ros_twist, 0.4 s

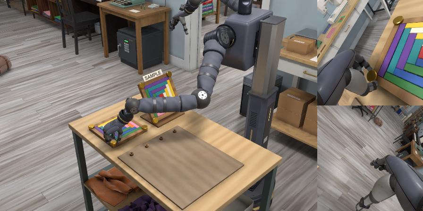R 438 54 341, 0 0 -100, 100 0 0, 96, tips 15 -12 123, 21 106 124, 4 106 125, -13 107 122, -28 104 102. L 254 795 32, 0 0 -100, -71 -71 0, 15, tips 15 -26 124, 15 -68 125, 7 -44 66, -10 -41 59, -21 -40 53. Base. Camera -774 1639 992, 57 -65 -51, -76 -65 -2

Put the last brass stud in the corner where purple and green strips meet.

right_twist: {linear: {x: 0.000, y: 0.000, z: 0.000}, angular: {x: 0.00, y: 0.00, z: 0.00}}
right_gripper: {position: 0.096}
right_thumb: {thumb_x: 0.000, thumb_y: 0.000, thumb_z: 0.000}
right_index: {index_x: 0.000, index_y: 0.000, index_z: 0.000}
right_middle: {middle_x: 0.000, middle_y: 0.000, middle_z: 0.000}
right_ring: {ring_x: 0.000, ring_y: 0.000, ring_z: 0.000}
right_little: {little_x: 0.000, little_y: 0.000, little_z: 0.000}
left_twist: {linear: {x: 0.000, y: 0.000, z: 0.000}, angular: {x: 0.00, y: 0.00, z: 0.00}}
left_gripper: {position: 0.021}
left_thumb: {thumb_x: -0.003, thumb_y: 0.026, thumb_z: 0.004}
left_index: {index_x: -0.002, index_y: -0.027, index_z: 0.004}
left_middle: {middle_x: -0.001, middle_y: 0.000, middle_z: 0.004}
left_ring: {ring_x: 0.000, ring_y: -0.001, ring_z: 0.003}
left_little: {little_x: -0.001, little_y: 0.001, little_z: 0.003}
cmd_vel: {linear: {x: 0.000, y: 0.000}, angular: {z: 0.000}}
